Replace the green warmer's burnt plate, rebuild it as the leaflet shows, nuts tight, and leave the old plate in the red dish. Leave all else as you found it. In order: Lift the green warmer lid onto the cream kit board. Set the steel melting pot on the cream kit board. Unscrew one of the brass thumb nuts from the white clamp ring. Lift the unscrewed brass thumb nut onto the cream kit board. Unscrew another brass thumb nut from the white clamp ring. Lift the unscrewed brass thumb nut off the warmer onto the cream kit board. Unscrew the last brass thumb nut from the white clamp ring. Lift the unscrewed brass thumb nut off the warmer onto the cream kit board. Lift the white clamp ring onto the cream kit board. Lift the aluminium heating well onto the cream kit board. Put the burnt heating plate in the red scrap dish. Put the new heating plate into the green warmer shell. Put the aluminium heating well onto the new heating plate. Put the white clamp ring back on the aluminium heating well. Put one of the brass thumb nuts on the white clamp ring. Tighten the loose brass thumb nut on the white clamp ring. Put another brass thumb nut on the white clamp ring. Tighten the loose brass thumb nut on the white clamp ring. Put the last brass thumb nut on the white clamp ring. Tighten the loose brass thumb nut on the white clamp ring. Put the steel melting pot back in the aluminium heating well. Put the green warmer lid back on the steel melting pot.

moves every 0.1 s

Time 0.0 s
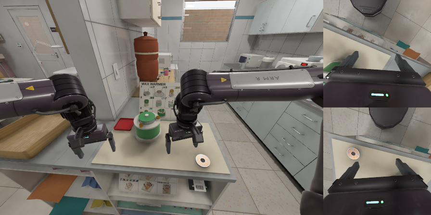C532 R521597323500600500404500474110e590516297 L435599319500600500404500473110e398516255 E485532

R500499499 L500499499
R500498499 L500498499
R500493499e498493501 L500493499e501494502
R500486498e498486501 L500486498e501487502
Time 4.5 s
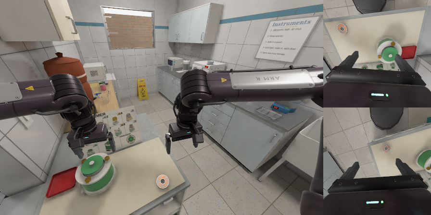C532 R521597323500600500404500474110e590516297 L435599319500600500404500473110e398516256 E485532

hold
hold
hold
hold
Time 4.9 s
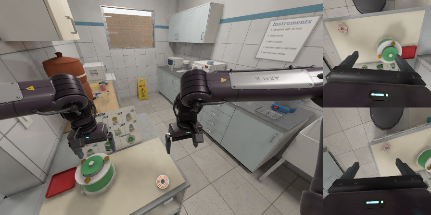C532 R521597323500600499404500474110e590516296 L435599318500600500404500473110e398515255 E485532

hold
E511504
E537512
E571523
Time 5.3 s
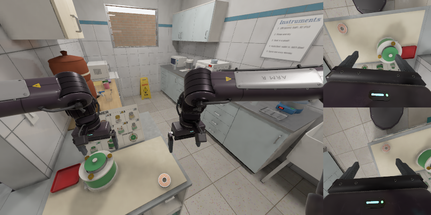C533 R526596322500600500402500479110e594516292 L440599322500600500402500478110e399515261 E488533

E602533
E622540
E626542
E614538
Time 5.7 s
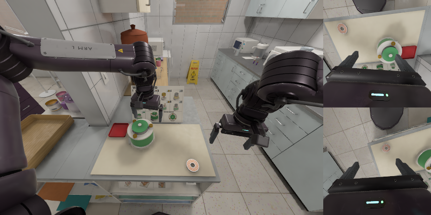C542 R568593301500600500404500527110e613512243 L491595341500600500404500526110e427512306 E516542

E587529
E552517
hold
hold
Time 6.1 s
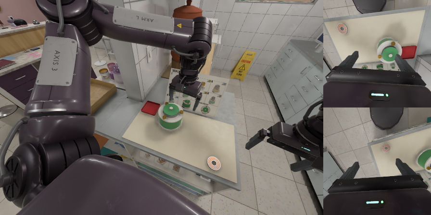C548 R586591279500600500416500554110e613510210 L525593340500600500416500554110e453510325 E533548

hold
hold
hold
hold
R508500496e498497496 L497505504500502500460
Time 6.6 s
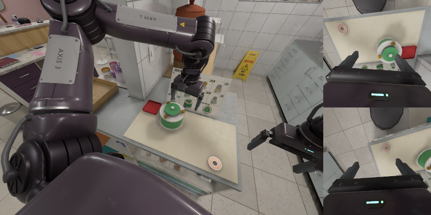C548 R587591278500600500416500555110e612510209 L526593340500600500416500555110e454509326 E534548

R518500493e498495490 L495511511500504500460
R526499492e500499488 L493517519500507500460
R530499491e503504488 L491523526500510499500
R532499490e504506488 L489530531500512499460
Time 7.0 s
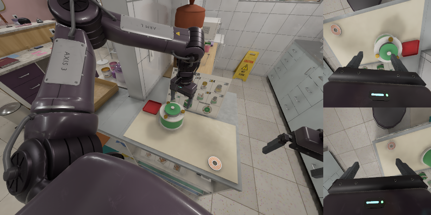C548 R599591275499600500416499555110e613510203 L523602350500600499424501565076e453513328 E534548

R532499490e503505489 L488534534501512500462
R531499490 L488534531501511500500e506520510
R531499489 L490531527501510500500e504525512
R531499489500500499500 L492527521501508500500e503524511
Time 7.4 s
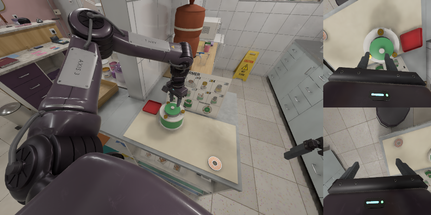C548 R614591270499600500416499555110e614513197 L518617363500600500436500577045e454521332 E534548

R531499489 L493522515500506500500e503520508
R530500490 L496516508500504499500
R528500491 L498510503
R522499492 L498505500
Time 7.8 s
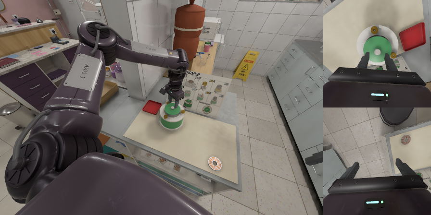C548 R627591267500600500416500555110e615515194 L517624367500600500440501580045e454527335 E534548

R514499494
R506499497 L499499499
hold
R499499499
